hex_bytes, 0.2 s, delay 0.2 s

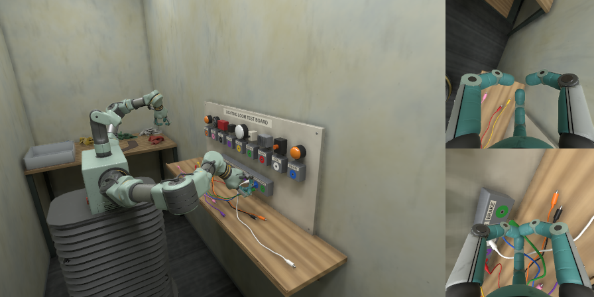R 102 528 990, 66 69 28, -64 72 -26, 2, tips 0 -6 131, 9 1 132, -10 4 133. L -414 357 1669, 1 81 58, 1 -58 81, 22, tips 0 19 133, 16 -10 133, -17 -9 133. Base. Camera 640, -1 31 95, 100 4 0

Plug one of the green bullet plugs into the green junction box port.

7F77E782E800800800FFF800800800800800800800800800802802804800800800D83800800800800800800800800800800800800
